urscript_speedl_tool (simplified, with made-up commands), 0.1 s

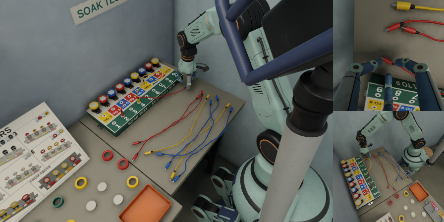R 85 746 827, 2 100 2, -82 3 -57, 36, tips 0 -25 147, 23 13 147, -23 13 147. Base. Camera 781, -2 76 65, 100 3 0

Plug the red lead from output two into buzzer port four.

speedl(in_tool([0.003, -0.003, 0.031, 0.00, 0.00, 0.00]), a=5)
rq_move(189)
set_thumb([0.000, 0.000, 0.000])
set_index([0.000, 0.000, 0.000])
set_middle([0.000, 0.000, 0.000])
set_base([0.000, 0.000, 0.00])
